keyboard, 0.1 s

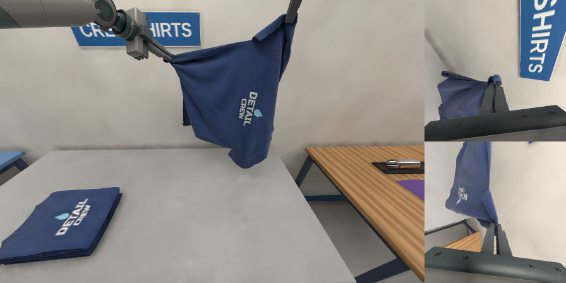R 244 -66 586, 14 76 64, 18 -65 74, 6. L -185 50 683, 40 46 79, 5 -87 49, 4. Base. Head 0 35. Camera 1474, 0 58 82, 100 0 0

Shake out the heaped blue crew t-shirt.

R> w17 i1 q2 x1 L> a2 f1 w3 q1 x4
